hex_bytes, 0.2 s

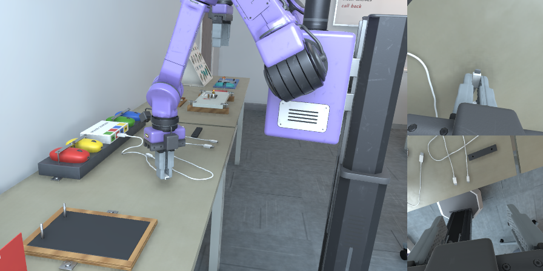R 62 64 1252, 0 100 0, 31 0 95, 94. L -86 377 855, 0 100 0, -85 0 -53, 11. Base. Camera 413, 1 30 95, 100 -4 0

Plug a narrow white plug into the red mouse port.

80080080080080080000078E85E6B87FE7FC9DCFFF800800800
